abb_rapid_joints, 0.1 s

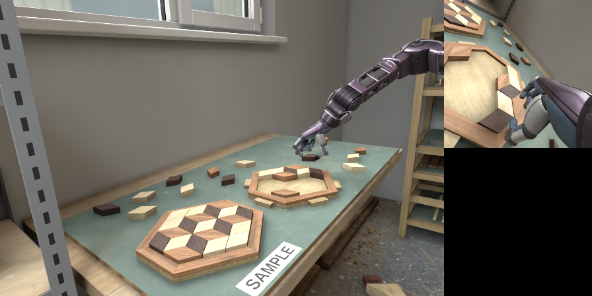R joints 101 31 -121 94 64 -38 62, 580 -64 78, -1 5 -100, 94 33 1, 27, tips 13 12 90, 13 66 92, 5 36 62, -8 34 55, -18 33 50. Torso joints 593. Base. Camera 274 788 359, 58 -77 -26, -80 -59 -5
MoveAbsJ [101.2,31.4,-121.1,94.0,63.9,-37.7,62.4], vmax, fine, tool0;
g_MoveTo 26.7;
Set_thumb [12.8,12.2,90.4];
Set_index [13.2,66.5,91.9];
Set_middle [5.2,36.4,62.0];
Set_ring [-8.0,33.9,55.1];
Set_little [-17.9,33.1,49.8];
Set_torso [593.0];
Set_base [0.0,0.0,0.0];

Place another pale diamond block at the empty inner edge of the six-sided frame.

MoveAbsJ [102.5,38.2,-123.2,95.2,81.8,-28.5,28.6], vmax, fine, tool0;
Set_thumb [12.7,12.2,90.4];
Set_index [12.7,67.2,91.9];
Set_middle [5.2,37.1,61.9];
Set_ring [-8.0,34.0,55.7];
Set_little [-17.6,32.9,50.1];
Set_base [-0.1,0.0,0.0];
